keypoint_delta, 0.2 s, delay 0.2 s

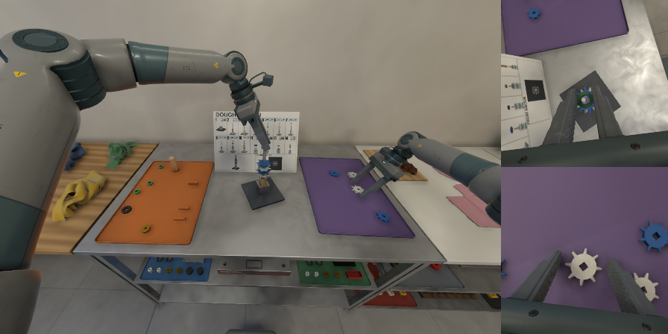R 489 568 531, -42 91 -1, -3 0 100, 74. L 55 325 516, 42 91 -4, -11 1 -99, 24. Base. Head 1 40. Camera 589, 0 64 77, 100 0 0

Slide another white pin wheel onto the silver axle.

R500501500500500500500500500 L499564500502499505501499496 B500500500 E501500
